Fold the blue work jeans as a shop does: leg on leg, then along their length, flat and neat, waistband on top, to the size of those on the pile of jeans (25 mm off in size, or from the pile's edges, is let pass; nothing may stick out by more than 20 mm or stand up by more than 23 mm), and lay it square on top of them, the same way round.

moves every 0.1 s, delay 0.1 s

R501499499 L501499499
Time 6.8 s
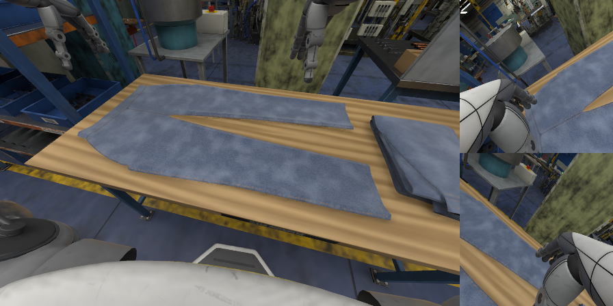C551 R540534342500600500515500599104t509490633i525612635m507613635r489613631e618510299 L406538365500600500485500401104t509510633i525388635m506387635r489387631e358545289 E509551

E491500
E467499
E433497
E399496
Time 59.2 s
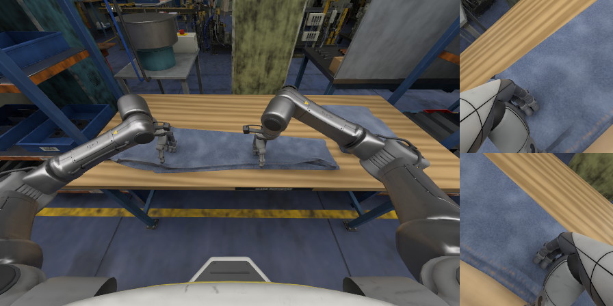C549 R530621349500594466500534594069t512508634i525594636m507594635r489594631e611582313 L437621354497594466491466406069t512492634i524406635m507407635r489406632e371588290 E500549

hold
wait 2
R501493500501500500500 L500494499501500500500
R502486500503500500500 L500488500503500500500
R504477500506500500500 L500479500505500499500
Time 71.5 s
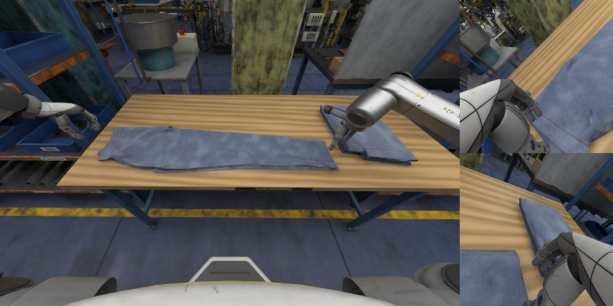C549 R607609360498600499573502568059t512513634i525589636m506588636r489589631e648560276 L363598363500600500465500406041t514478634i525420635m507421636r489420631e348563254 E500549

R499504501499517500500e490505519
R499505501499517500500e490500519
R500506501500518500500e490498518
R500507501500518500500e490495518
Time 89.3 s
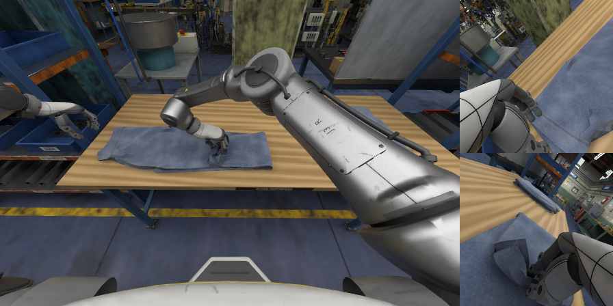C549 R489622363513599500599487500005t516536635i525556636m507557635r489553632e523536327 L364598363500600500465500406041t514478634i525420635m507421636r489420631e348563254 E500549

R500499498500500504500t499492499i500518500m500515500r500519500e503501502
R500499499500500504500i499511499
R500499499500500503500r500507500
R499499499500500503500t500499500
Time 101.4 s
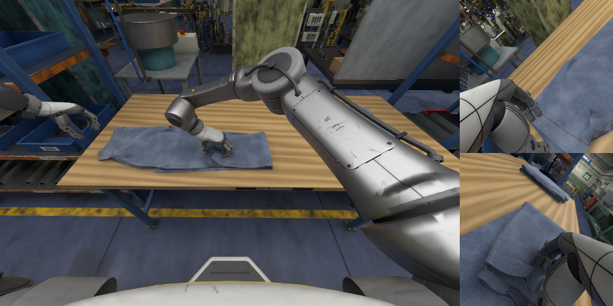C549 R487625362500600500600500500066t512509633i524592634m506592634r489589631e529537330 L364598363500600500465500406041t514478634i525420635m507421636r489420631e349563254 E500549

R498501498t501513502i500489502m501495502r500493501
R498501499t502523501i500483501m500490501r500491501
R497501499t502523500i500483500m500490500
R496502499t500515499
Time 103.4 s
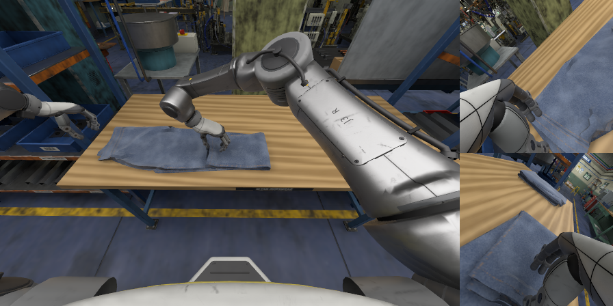C549 R487615362500600500600500500045t513520634i525580636m506582636r489579632e530531329 L364598363500600500465500406041t514478634i525420635m507421636r489420631e349563254 E500549

R511490501t499492500m500508500r500510499
R507494500i500505500
Rr500502500
hold
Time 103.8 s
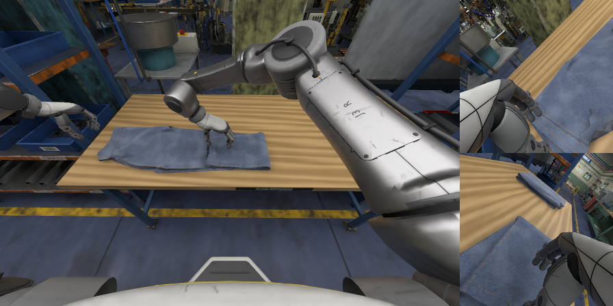C549 R490612363500600500600500500063t512511634i525590636m506590636r489591631e534527330 L364598363500600500465500406041t514478634i525420635m507421636r489420631e348563254 E500549

R501499499
hold
R503497499500499500500 Lt499503500i500497500m500496500r500497500
R506492498500498500500 L501499500501497500500t499507500i500494500m500493500r500493500
R511486497500497500500 L501500501501493500500t499509500i500492500m500491500r500492500
R516479497500496500500 L501500502500489500500
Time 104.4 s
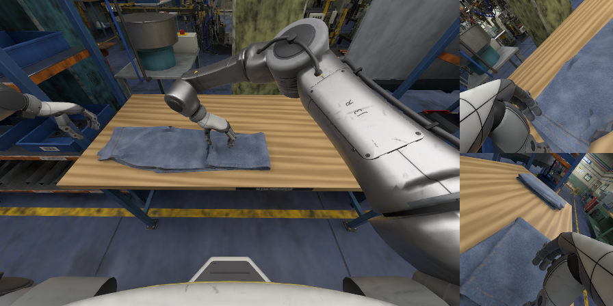C549 R491611363500600500600500501063t512511634i525591636m506590636r489591632e536526330 L364598363500600500466500406045t514479634i525418635m507419636r489418631e349563254 E500549

R521473496500495500500 L501500503500486500500
R525469496500494500500 L502501504500483501500t500501500
R527467495500493500500 L502502504500481501500
R528467495500492500500e526470493 L501501504501481500500
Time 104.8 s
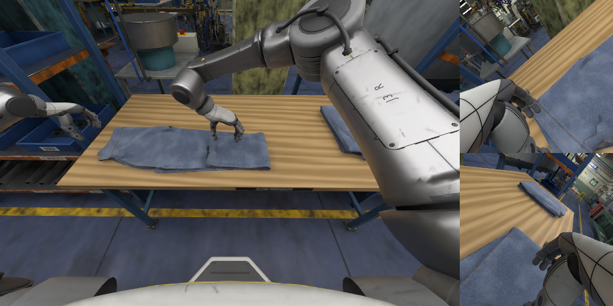C549 R499601362500600500600500509063t512511634i525591636m506590636r489591632e545516329 L364599365500600500485500401059t512487634i525412635m507411636r489411631e349564254 E500549

R531471495500490500500 L501501504501481500500
R536479496499488499500 L500502503500481501500
R541487497499486499500 L501502504500482501500
R544489498499485499500 L502501505500482500500
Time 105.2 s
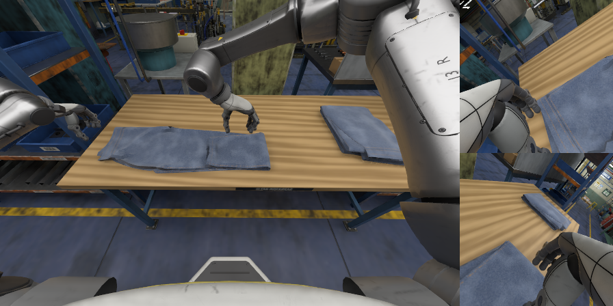C549 R511590360500600501597500523063t512511634i525591636m506590636r489591632e559504326 L363600367500600500513500401060t512487634i525412635m507411636r489411631e349566256 E500549

R544490497500485500500 L502501504500481500500
R543489496500486500500 L501501504500481501500
R542489496500486500500 L501502504500481501500
R542489497500485499500 L501502504500482501500
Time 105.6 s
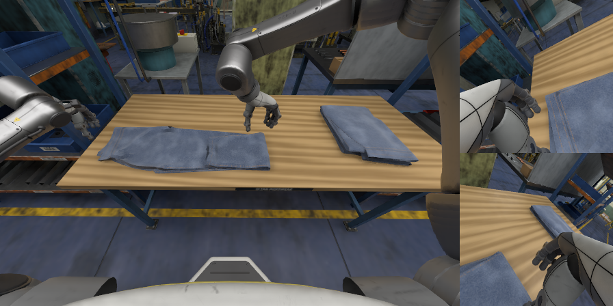C549 R528586359500600500590500543063t512511634i525591636m506590636r489591632e578498321 L363601369501600500539500408060t512487634i525412635m507411636r489411631e351570261 E500549

R543490497500485499500 L501502504500482501500
R543490497500485500500e545494475 L500501505500481501500
R544490497500485500500e546495471 L501502505500481500500
R543489497500485500500 L501502504500482500500
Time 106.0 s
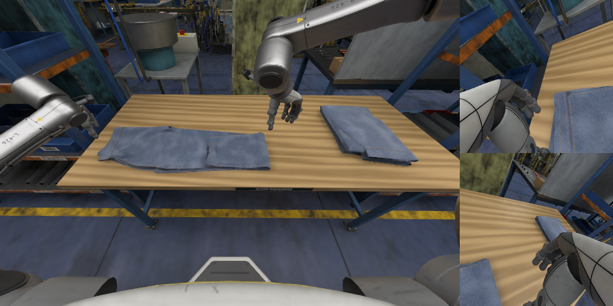C549 R546582359500600500579500562064t512511634i525591636m506590636r489591632e597495311 L363603371500600500562500422060t512487634i525412635m507411636r489411631e354574268 E500549

R543489497500486500500 L501504504500482500500
R543490497500486500500 L501508505499481500500
R543490497500485500500 L500511505499481500500
R543490497500485500500 L500513505499481500500
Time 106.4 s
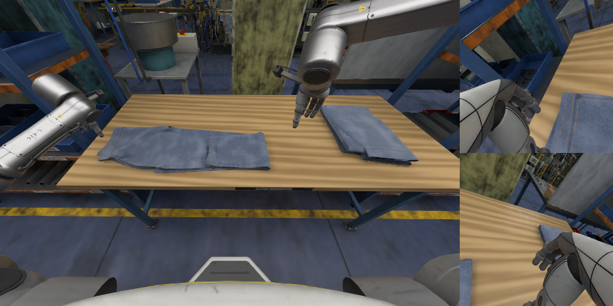C549 R563577358500600500564500577064t512511634i525591636m506590636r489591632e617495297 L363605374501600500581499441060t512487634i525412635m507411636r489411631e358578276 E500549

R543490496500485500500 L500513505500481500500
R543490496500485500500e535513457 L500513505500481500500
R543490497500485500500e531514458 L500513505500482500500
R543489497500485500500e528516458 L500514504499482500500
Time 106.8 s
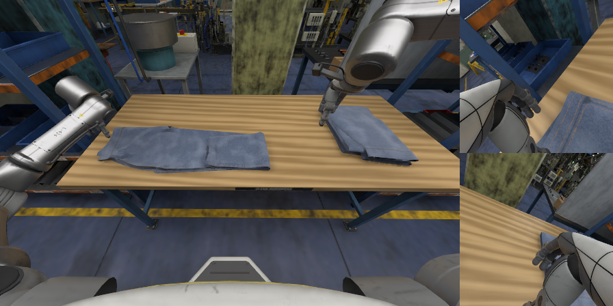C549 R580574357500600500545500589064t512511634i525591636m506590636r489591632e633500279 L363610376502600500594498465060t512487634i525412635m507411636r489411631e364583283 E500549

R541490497500486500500 L500513504499482499500
R537491497501487500500 L500511504500484499500
R530492498501489500500 L500508504500487500500
R522494498500492500500 L499506502500490500500
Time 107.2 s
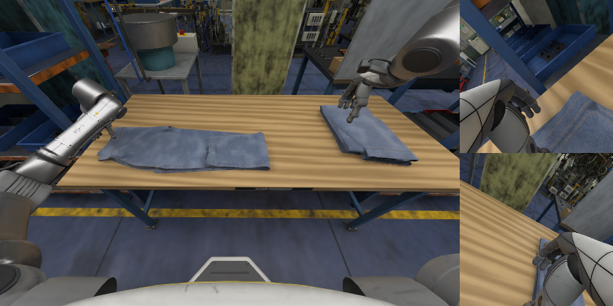C549 R595570356500600500528500596064t512511634i525591636m506590636r489591632e644507263 L362615378504600500599496487060t512487634i525412635m507411636r489411631e370587290 E500549

R513496498500496500500 L499504501500494500500
R506498498500498500500
hold
R500499499
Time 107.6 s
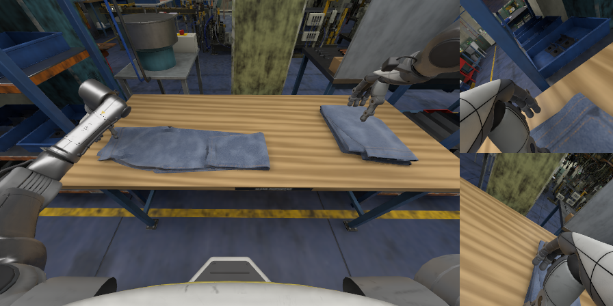C549 R603568356500600500518500598064t512511634i525591636m506590636r489591632e646510257 L362618379504600500600496500060t512487634i525412635m507411636r489411631e373588293 E500549

hold
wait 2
R498499499
hold
hold
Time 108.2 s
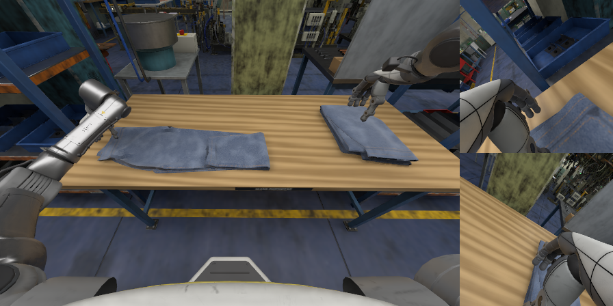C549 R603568356500600500518500598064t512511634i525591636m506590636r489591632e646510257 L362618379504600500600496500060t512487634i525412635m507411636r489411631e373588293 E500549

hold
L500501499
L500503499
L499505499
L499506499500499500500e501500501
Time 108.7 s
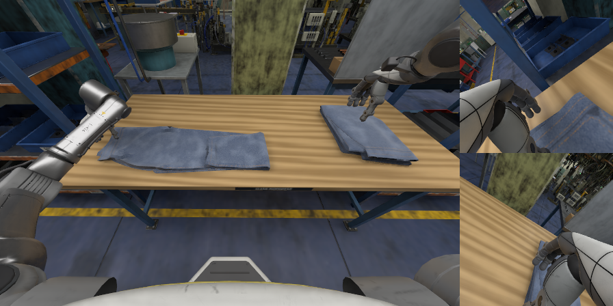C549 R603568356500600500518500598064t512511634i525591636m506590636r489591632e646510257 L362619379504600500600496500060t512487634i525412635m507411636r489411631e373588293 E500549

L499508499
L498509499
L499510499
L500510499
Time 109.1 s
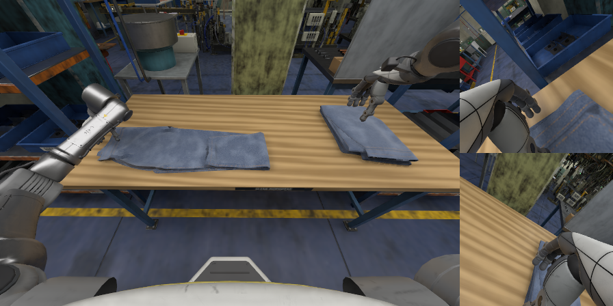C549 R603568356500600500518500598064t512511634i525591636m506590636r489591632e646510257 L361622379504600500600496501060t512487634i525412635m507411636r489411631e373589293 E500549

L500509499
L499508498
L500506498
L500504499
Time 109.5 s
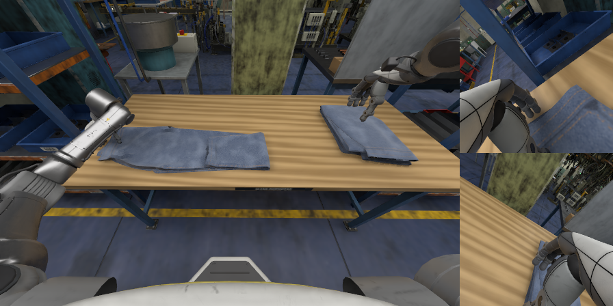C549 R603568356500600500518500598064t512511634i525591636m506590636r489591632e646510257 L361626379504600500600496500060t512487634i525412635m507411636r489411631e373591292 E500549

hold
hold
hold
L501502499t501496500i500504500m500504500r500503500
R499499499 L502502499t501493500i500507500m500507500r500507500
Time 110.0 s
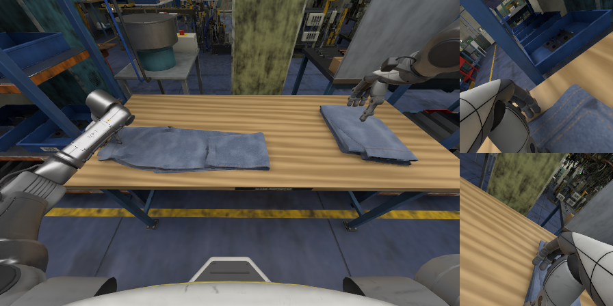C548 R603568356500600500518500598064t512511634i525591636m506590636r489591632e646510258 L361627379504600500600496500060t512487634i525412635m506411635r489411631e373591292 E500549

L503502499t502490500i500510500m500510500r500510500
L503502499t502489500i500510500m500511500r500511500
L502502499t502489500i500511500m500511500r500511500
L502503499t500501500i500511500m500511500r500511500
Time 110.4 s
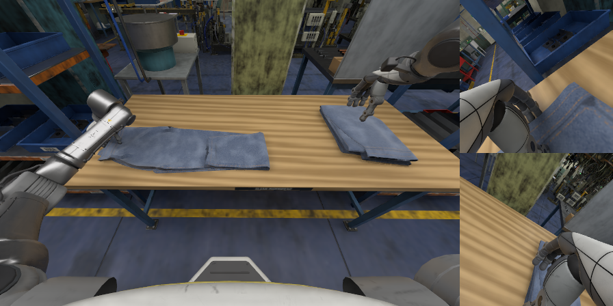C548 R603568356500600500518500598064t512511634i525591636m506590636r489591632e646510258 L362627379504600500600496500045t513482634i525422635m506421636r489421631e374591292 E500549

L502503499i500512500m500512500r500511500
L503503499t500498500i500506500m500505500r500506500
L504503499t501490500i499502499m500501499r500504500
L504503499t502484498i499505498m500502498r500504500
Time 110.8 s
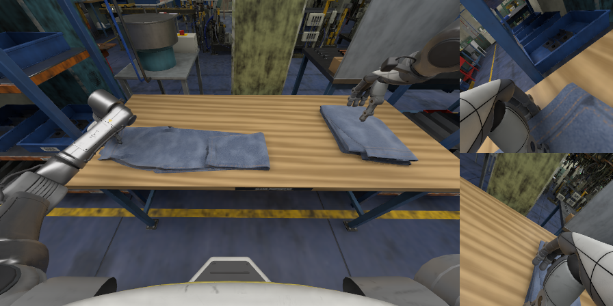C548 R603568356500600500518500598064t512511634i525591636m506590636r489591632e646510258 L363627379504600500600496500032t513481634i525433636m507433636r489433632e374592292 E500549

L504503499t502482497i499508497m500504498
L503503499t501484497m500505499r500504499
L502503499t501487497i499505498m500504499r500504499
L502503499t500489498i500504500
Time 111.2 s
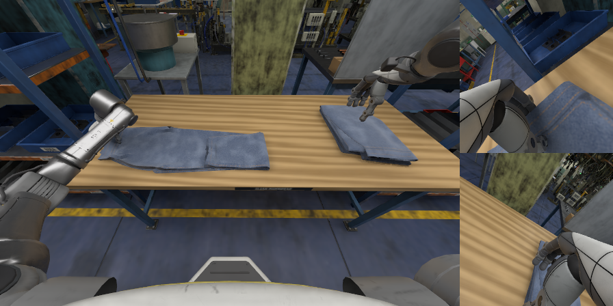C548 R603568356500600500518500598064t512511634i525591636m506590636r489591632e646510258 L365627379504600500600496500015t515469633i524439633m507436634r489437631e374592293 E500549

R499499499 L502502499t500490498i500504500m500503500r500503500
L502502499t500490498r500503500
L502503499t500490498i499505499m500504500r500504500
L503503499t500490498i499505499m500504499r500504500
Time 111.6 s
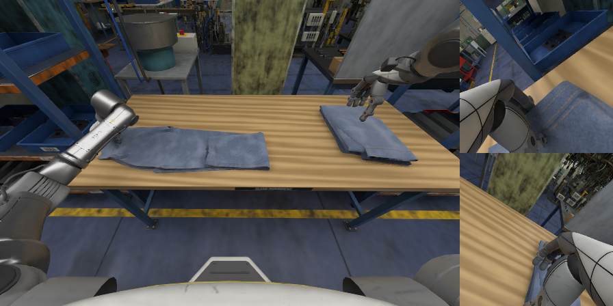C548 R603568356500600500518500598064t512511634i525591636m506590636r489591632e646510258 L366627379504600500600496500011t516466633i524441634m507438635r489439632e375592293 E500549

L503503499t500490498i499506499m500504499r500504499
L503503500t500490497m499505498r500504499
Lt500490497i499507498r500504499
Lt500490497r500504500
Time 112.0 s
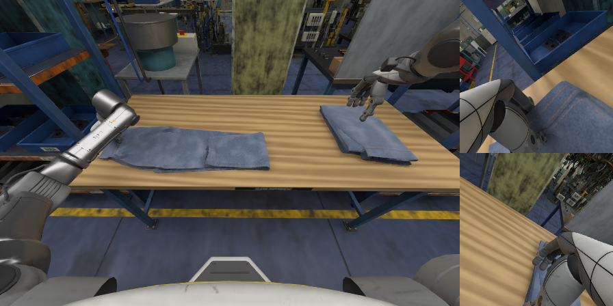C548 R603568356500600500518500598064t512511634i525591636m506590636r489591632e646510258 L367627380504600500600496500007t516464633i524442635m506440635r489442632e375593293 E500549

Lt500490498m500505499
Lt501489497
L501503499t501489497i500507498r500503499
L501502499t501488497m500506498r500504499
L501501499t501488497i499508498
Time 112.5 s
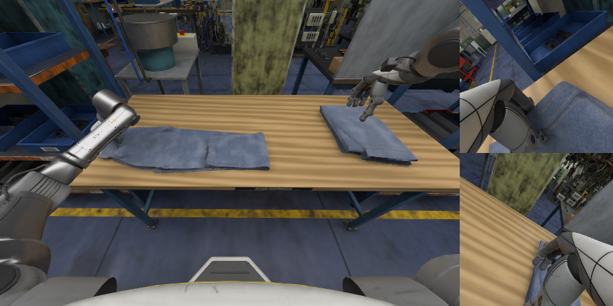C548 R603568356500600500518500598064t512511634i525591636m506590636r489591632e646510258 L367626380503600500600497500006t516464633i524442635m506440635r489444632e375593293 E500549

L501500499t501488497
L501499499t501487496i498508497m500506498r500503499
Lt501487496r500503499
L501500499t501486496i499508497
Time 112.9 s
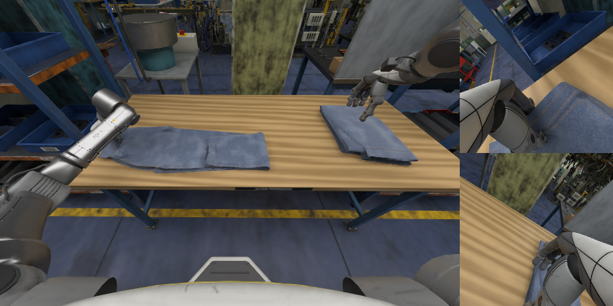C548 R603568356500600500518500598064t512511634i525591636m506590636r489591632e646510258 L367626379504600500600496500006t516464634i525443635m507441635r489446632e375592293 E500549

Lt501486496m499506498
Lt501486496
Lt501486496i498509497
L501498499t501486496m500507497
L502495499500500501500t501485496
L504491499t501485496
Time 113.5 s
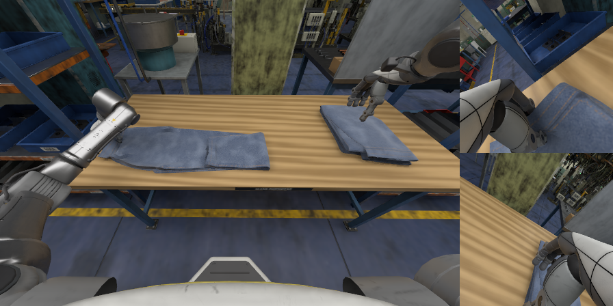C549 R603568356500600500518500598064t512511634i525591636m506590636r489591632e646510258 L367625379504600500600496500005t516464634i525444636m507443636r489447632e375592293 E500549

L505486499500500501500t501485495i498509496e500493505
L507481499500500501500t501484495m499507497e494483505
L508478499500500502500t501484495e488470505
L509477499t501484495e486462506
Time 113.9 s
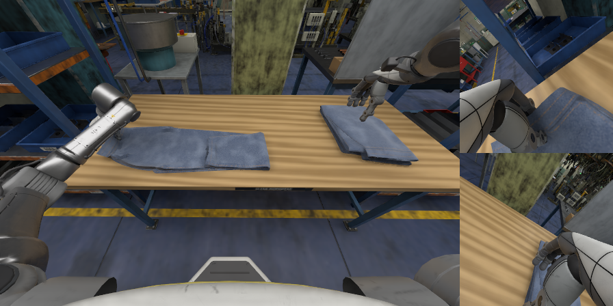C549 R603568356500600500518500598064t512511634i525591636m506590636r489591632e646510257 L370620379501600500600499500005t516464634i525444635m507443636r489447632e374589294 E500549

L510476499500500501500t501484496i498510497e489462507
L511477499500500501500t501484496e492464507
L513478499500500501500t502484495e495466508
L514478499500500501500t502483495i498511496m499508497e497467508
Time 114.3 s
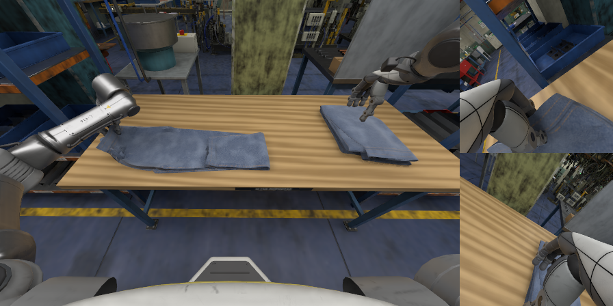C549 R603569356500600500518500598064t512511634i525591636m506590636r489591632e646510257 L374611379498600500600502500005t516464635i525444636m507443636r489447632e369574296 E500549

L514478499500500501500t502483495e499469508
L514478499t502483495e501469509
L513479499500500501500t502482494m500508496e502470508
L513479499t502482494e504470510
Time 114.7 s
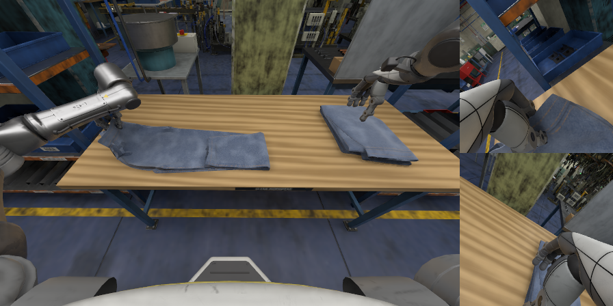C549 R603568356500600500518500598064t512511634i525591636m506590636r489591632e646510257 L380603379497600500600503500004t516465635i525445636m506444637r489448632e368561299 E500549

L514479499500500501500t502482494e505472509
L514478499t502482494e505473508
L513478499500500501500t502482494e506473507
L512480499t502482494e507475507
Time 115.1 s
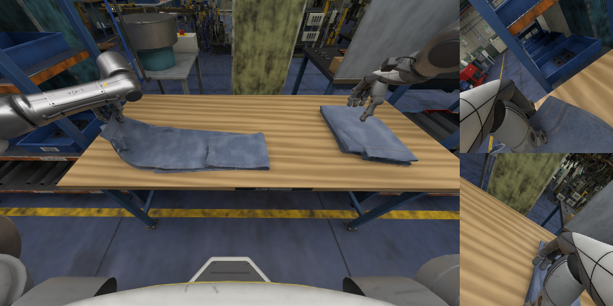C549 R603568356500600500518500598064t512511634i525591636m506590636r489591632e646510257 L385595379495600501600505501004t516465635i525445636m507444637r489448632e369549301 E500549

L512482499499500501500t502482494e509479509
L510484499t502482494e507482506
L507488499t502482494e505488504
L504493499500500500500t502482494e503494502
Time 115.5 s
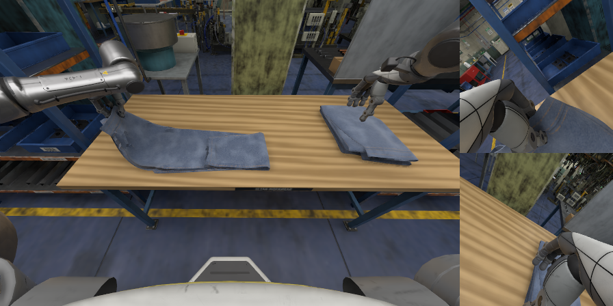C549 R603568356500600500518500598064t512511634i525591636m506590636r489591632e646510257 L390588379493600500600507500004t516465635i525445636m507444637r489448632e371539303 E500549

Lt502482494
L500498499t502482494
Lt502482494
Lt502482494
Lt502482494
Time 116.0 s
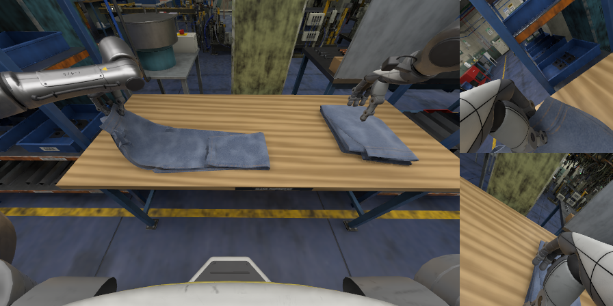C549 R603568356500600500518500598064t512511634i525591636m506590636r489591632e646510257 L391586379493600500600507500004t516465635i525445636m507444637r489448632e372537304 E500549

Lt502482494
Lt502482494
Lt502482494
L502496499t502482494
L506493499500500501500t502482494e505492504
L510489499t502482494e508485506
L514485499500500501500t502482494e510481507
L517481499501500501500t502482494e512480508
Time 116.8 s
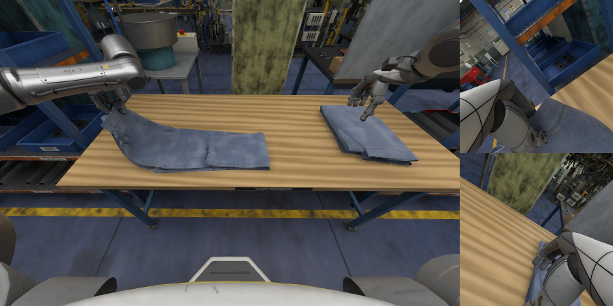C549 R603568356500600500518500598064t512511634i525591636m506590636r489591632e646510257 L393585379492600499600508500004t516465635i525445636m507444637r489448632e373534305 E500549

L519480499500501501500t502482494e514476508
L519479499500500502500t502482494e516475508
L519478499t502482494e517475508
L520479499500500501500t502482494e517477507
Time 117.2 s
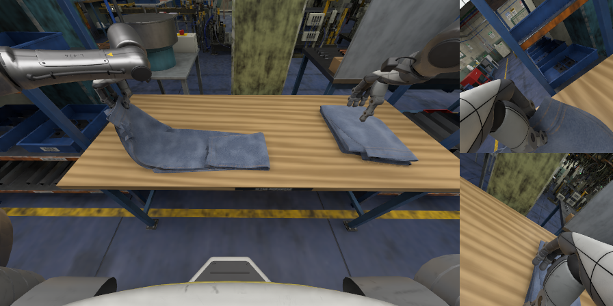C549 R603569356500600500518500598064t512511634i525591636m506590636r489591632e646510257 L400578379490600500600510500004t516465635i525445636m507444637r489448632e378525307 E500549

L520479499500500501500t502482494e518477507
L519479499500500502500t502482494e519477507
L519479499t502482494e519478506
L517481499500500501500t502482494e518481505
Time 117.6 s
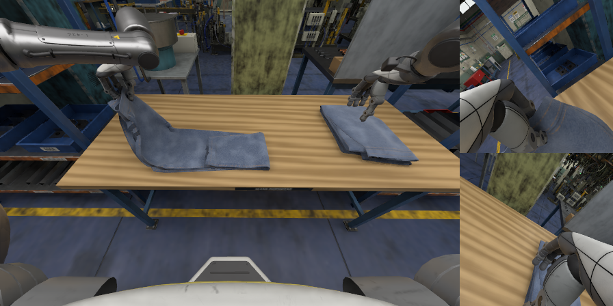C549 R603568356500600500518500598064t512511634i525591636m506590636r489591632e646510257 L408569379488599500599512500004t516465635i525445636m507444637r489448632e385515309 E500549

L515483499500500501500t502482495e517484505
L511487499t502482495e513488504
L507491498t502482494e510491503
L504495498t502482494
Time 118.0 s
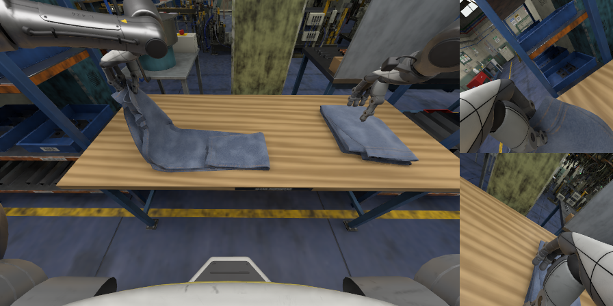C549 R603568356500600500518500598064t512511634i525591636m506590636r489591632e646510257 L414563379486599500599514500004t516465635i525445636m507444637r489448632e390508310 E500549

L501497499t502482494
Lt502482494
Lt502482494
Lt502482494
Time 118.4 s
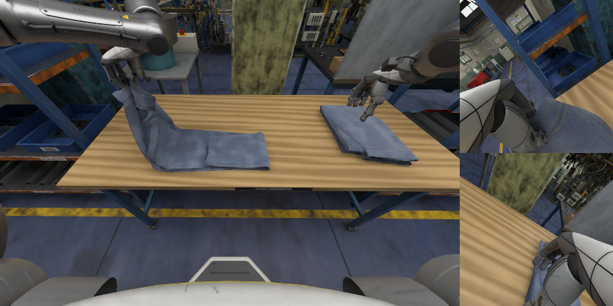C549 R603568356500600500518500598064t512511634i525591636m506590636r489591632e646510257 L416562379486599500599514500004t516465635i525445636m507444637r489448632e392506311 E500549

Lt502482494
Lt502482494
L498499498t502482494
Lt502482494
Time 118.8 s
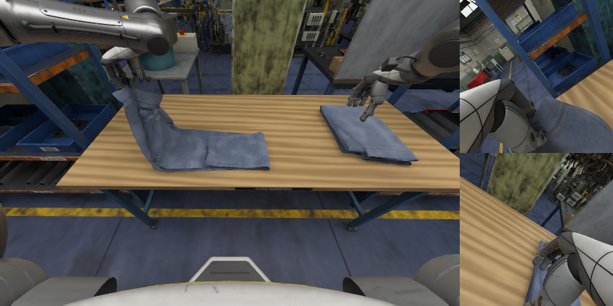C549 R603568356500600500518500598064t512511634i525591636m506590636r489591632e646510257 L416562379486599500599514500004t516465635i525445636m507444637r489448632e392506311 E500549

Lt502482494
Lt502482494
Lt502482494
Lt502482494
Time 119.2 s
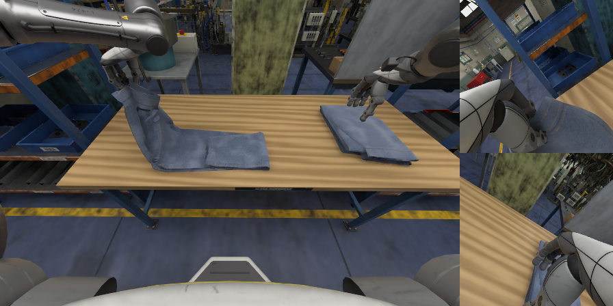C549 R603568356500600500518500598064t512511634i525591636m506590636r489591632e646510257 L415562379486599500599514500004t516465635i525445636m507444637r489448632e391506310 E500549

Lt502482494 B500498500
Lt502482494 B500490500
Lt502482494 B500479500
Lt502482494 B500467500
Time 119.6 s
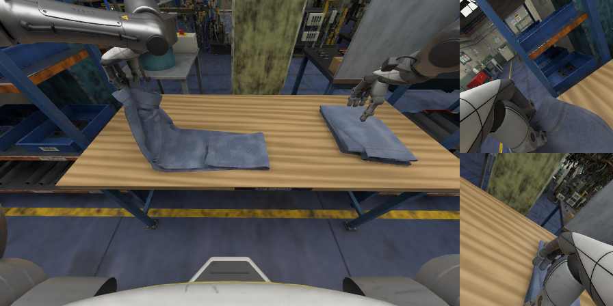C549 R603568356500600500518500598064t512511634i525591636m506590636r489591632e647510257 L415562379486599500599514500004t516465635i525445636m507444637r489448632e393506310 E500549

Lt502482494 B500456500
L504496498500500501500t502482494 B500446500
Lt502482494 B500439501
L501498499t502482494 B500435501
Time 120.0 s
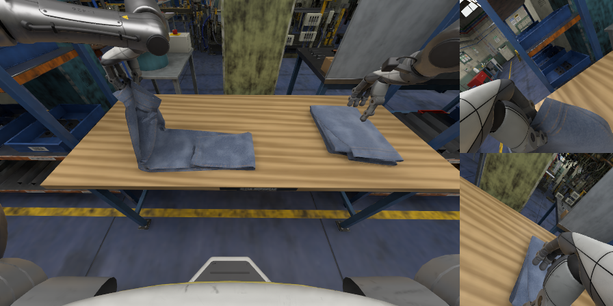C549 R603568356501600500518500598064t512511634i525591636m506590636r489591632e647510257 L416562379486599500599514500004t516465635i525445636m507444637r489448632e392506310 E500549

Lt502482494 B500432500
Lt502482494 B500432500
Lt502482494 B500434500
Lt502482494 B500439500
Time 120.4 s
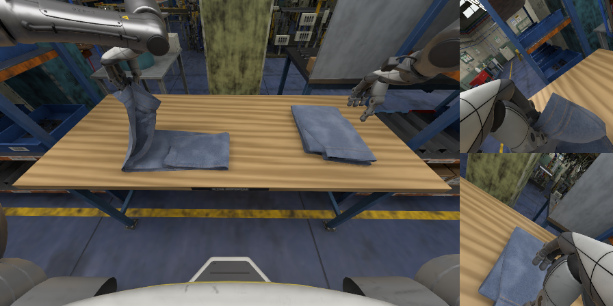C549 R603568356500600500518500598064t512511634i525591636m506590636r489591632e649510257 L415562379486599500599514500004t516465635i525445636m507444637r489448632e395506310 E500549

Lt502482494 B500445500
Lt502482494 B500454500
Lt502482494 B500464500
Lt502482494 B500476500
